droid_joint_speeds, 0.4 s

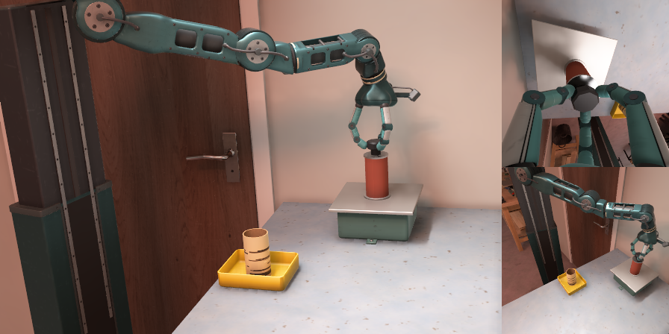R joints -47 66 27 15 -70 140, 499 446 1099, 2 -22 -97, -12 -97 22, 36, tips 0 -28 152, 23 13 151, -21 12 150. Torso joints 835. Base. Camera 1188 -1131 1570, -53 80 -28, 84 53 -8

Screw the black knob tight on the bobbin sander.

[-0.01, 0.02, -0.06, 0.07, -0.08, -0.31, 0.86, 0.000, 0.001, -0.003, 0.000, 0.000, 0.000, -0.002, 0.001, 0.005, 0.000, 0.000, 0.000, 0.000]
